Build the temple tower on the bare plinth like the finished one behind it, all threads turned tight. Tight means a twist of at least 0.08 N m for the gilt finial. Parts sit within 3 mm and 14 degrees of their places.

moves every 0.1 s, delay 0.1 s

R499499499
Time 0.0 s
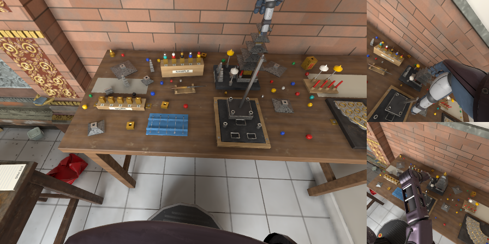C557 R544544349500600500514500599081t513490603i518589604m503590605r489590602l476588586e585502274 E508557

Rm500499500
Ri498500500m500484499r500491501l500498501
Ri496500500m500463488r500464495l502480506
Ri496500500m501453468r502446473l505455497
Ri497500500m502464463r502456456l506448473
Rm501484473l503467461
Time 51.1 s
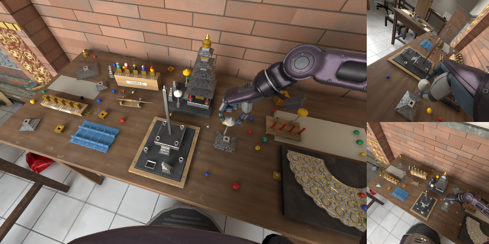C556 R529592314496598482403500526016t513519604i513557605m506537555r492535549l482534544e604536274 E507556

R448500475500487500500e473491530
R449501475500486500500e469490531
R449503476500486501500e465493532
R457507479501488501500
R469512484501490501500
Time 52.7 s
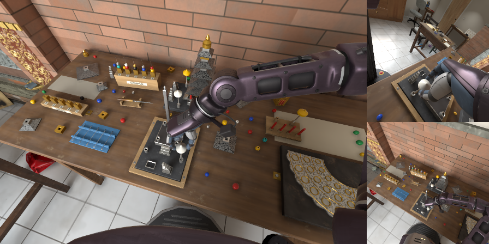C556 R498600299501599483400500494016t513519604i513557605m506537555r492535549l482534544e582536297 E507556

R498501500
R499503500
R499505499
R499504499
hold
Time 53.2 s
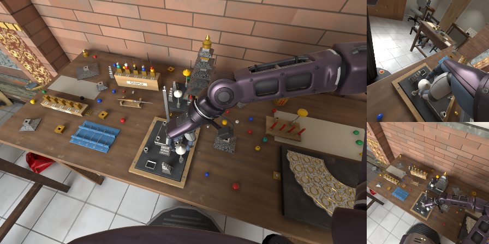C556 R498602299503599483400502494016t513519604i513557605m506537555r492535549l482534544e581536298 E507556

hold
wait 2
R499503499
R499507500
R499509500
R499508500e499500501
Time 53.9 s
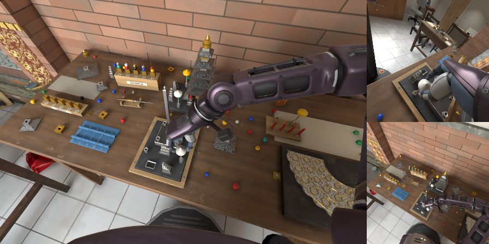C556 R498604299503599483400502494016t513519604i513557605m506537555r492535549l482534544e581538298 E507556

Re498499501
Rt501506499i501495499
Rt500502500i500498500
R499501499t500499500i500501500
Rt500497500i500503500
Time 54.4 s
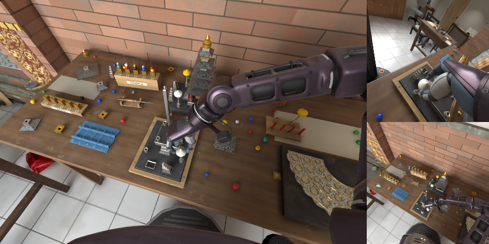C556 R498606299503599483400502494017t513518605i513558605m506537555r492535549l482534544e580537298 E507556

Rt500495500i500505500
Rt500492500i500509500m500500503r500499503l500500502
Rt500494500i500507500m500500505r500499504l500499503
Rt500497500m500500505r500500503l500499502
Rm500500505r500500502l500500501
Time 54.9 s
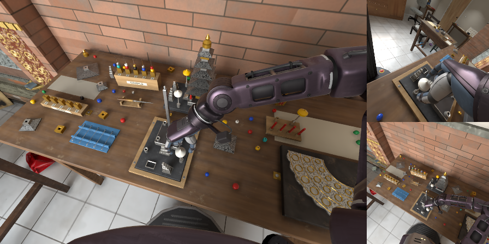C556 R498606299503599483400502494029t513511605i513567605m506537559r492534552l482533546e580538298 E507556

Rr500500502l500500501
R499498500
R499492501r500500502l500500501
R499484503r500500502l500500501
R501478505500502500500l501500501
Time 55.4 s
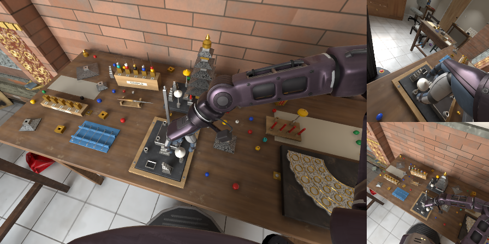C556 R498603299503599483400502494029t513511605i513567605m506537562r492534555l481533548e581536298 E507556

R506476507499505500500l501499502
R519479511499509500500
R533483515499512500500l500500501e531494475
R545489518499514500500l500500501e537497468
R551493520500514500500
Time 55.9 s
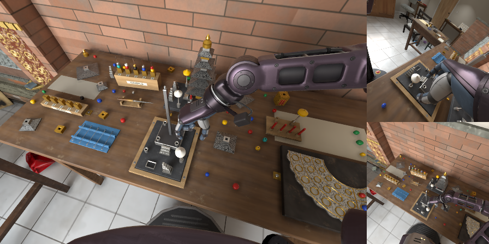C556 R508594305500598482400501508029t513511605i513567605m506537562r492534555l482533550e588533291 E507556

R553496520500514500500
R554497520500514499500
R554497519500514499500
R554497519500514499500e522505467
R555498519500514499500e518506470
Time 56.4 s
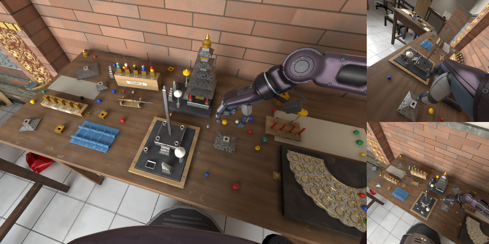C556 R535592315495598482405501532029t513511605i513567605m506537562r492534555l482533550e605537274 E507556

R555498519501514499500e515505472
R555498518501514499500e512507476
R555498517501514499500e510506478
R556498517500515500500e508505481
R556499517501515500500
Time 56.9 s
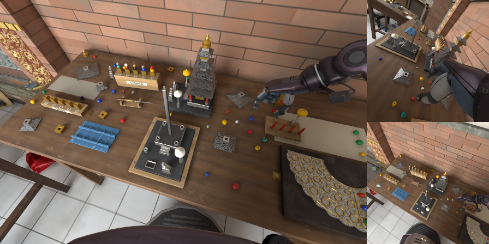C556 R563591324491598485416501554029t513511605i513567605m506537562r492534555l482533550e612540261 E507556

R555499517501515499500
R555499516501515499500
R554500516501515499500
R552502515501515499500
R543507512500514499500e499501503
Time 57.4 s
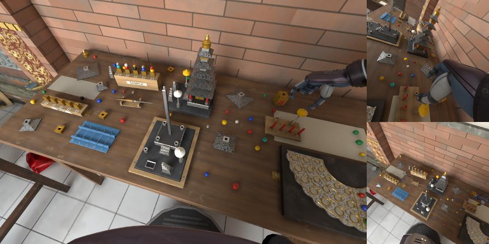C556 R590591332487599489433500574029t513511605i513567605m506537562r492534555l482533550e614543256 E507556

R532511509500512500500
R516514505501508499500
R506516501500505499500
R500511499
R498504499500501500500
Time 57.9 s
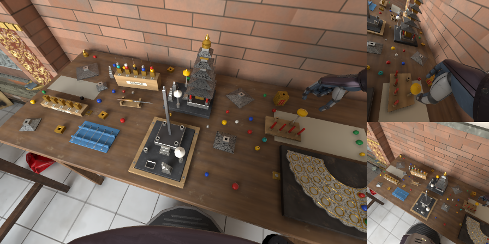C556 R602598335486599491445500583029t513511605i513567605m506537562r492534555l482533550e614544257 E507556

hold
hold
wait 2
R498505499
R497512499
R496518498
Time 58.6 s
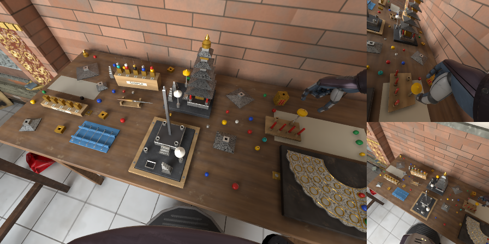C556 R602599335486599491445500584029t513511605i513567605m506537562r492534555l482533550e614545257 E507556

R496519498
R496516498
R497511498
R498506499
R499502499
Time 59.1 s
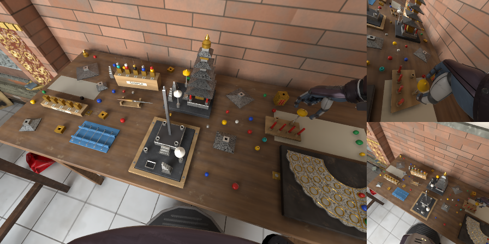C556 R600607335486599491445500584029t513511605i513567605m506537562r492534555l482533550e614548257 E507556

hold
hold
Rt500505500i500495500
hold
Rt500505500i500495500
Rt500505500i500495500
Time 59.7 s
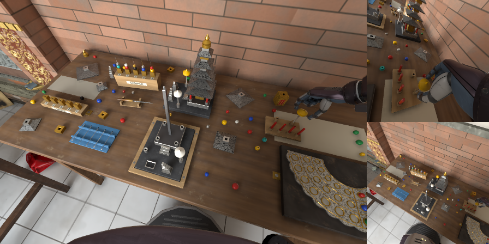C556 R600608334486599491445500584023t513515605i513563605m506537562r492534555l482533550e614548257 E507556

Rt500504500i500495500
Rt500504500i500495500
Rt500504500i500495500
Rt500502499i500498499
Rt500506498i500494498m500500499r500500498l500500499
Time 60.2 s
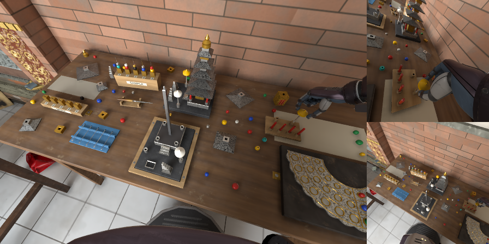C556 R601607334486599491445500584017t513519605i513558606m506537562r492534555l482533550e614548257 E507556

Rt501508498i501493498m500500497l501500498
R499496500t500508499r500500497
R499489499m500500497l501500498
R498481499t500507499m500500497r500500498l500500498
R498476499r500500498l500500498
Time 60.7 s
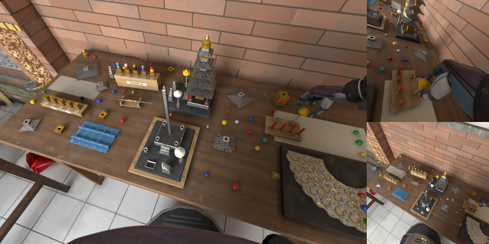C556 R601605334486599491445500584016t513519604i513558605m506537559r492534553l483533548e614547256 E507556

R494472499e500488496
R489469497500500499500m500500497r500500498l500500498
R477467495
R464468492501499498500
R453471490
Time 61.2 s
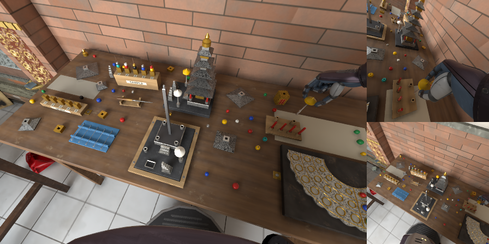C556 R594590333487599491445500584016t513519604i513558605m506537555r492534550l482533545e614542253 E507556

R448474489501499499500r500501499l500501499
R447478489
R446481489500499499500
R445483488e497486506
R444483487r500501499l500501500e495483510
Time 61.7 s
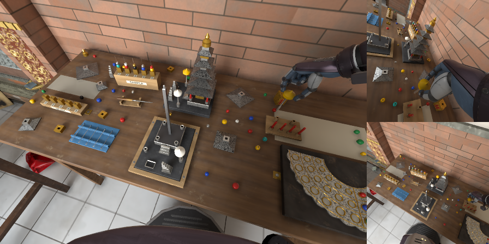C556 R569579328490599492444501583016t513520604i513558605m506537554r492534549l482534544e614537252 E507556

R444484487501499500500e493482513
R444485486e490482517
R445485487501499500500e487479520
R445485486e484477522
R445485485501499500500e480474523
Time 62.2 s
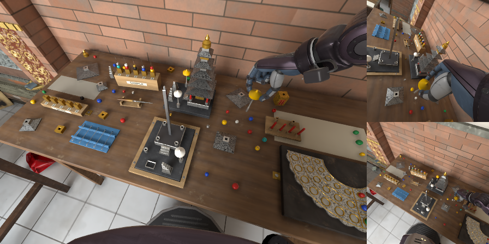C556 R540571321491599494443500582016t513520604i513558605m506537554r492535548l482535544e608526262 E507556

R445485485502499499500
R446485485502499499500
R445485484502499500500
R445486484502499500500e463468524
R444489484503499500500e457467523
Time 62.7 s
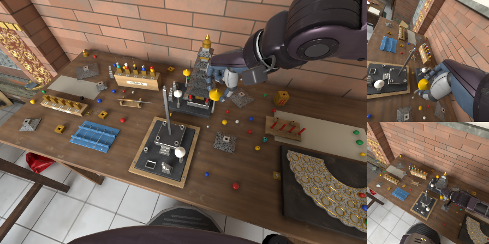C556 R513564314493600497441498581016t513520604i513558605m506537554r492535548l482535544e593511275 E507556

R444493485
R444500485502500500500
R447507487
R451517490
R456528493499501502500e451504526
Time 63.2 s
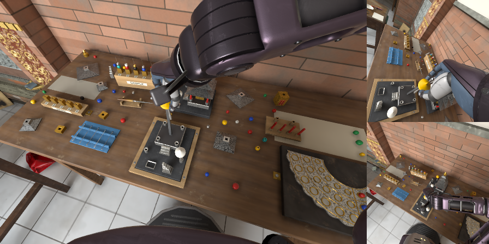C556 R489564307494600500441496580016t513520604i513558605m506537554r492535548l482535544e573501284 E507556

R461538497497501503500
R467545499496502503500
R474550501496502503500
R482551502496502504500
R489548503495503504500e487541522
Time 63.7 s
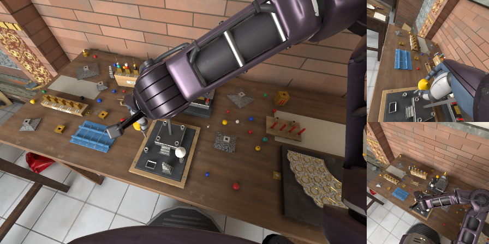C556 R472585306490599494443499582016t513520604i513558605m506537554r492535548l482535544e552510299 E507556

R495538503496503503500
R498528501
R499517500
hold
hold
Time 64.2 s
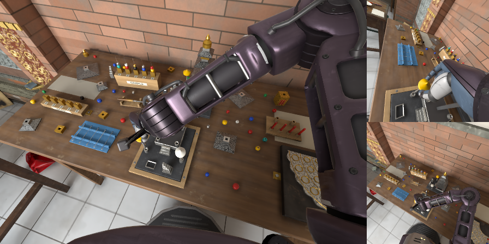C556 R470600307486599490445500584016t513520604i513558605m506537554r492535548l482535544e548526306 E507556

hold
hold
R500500499
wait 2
Rt502507499
hold
R499501500499500499500
R498502500498500498500
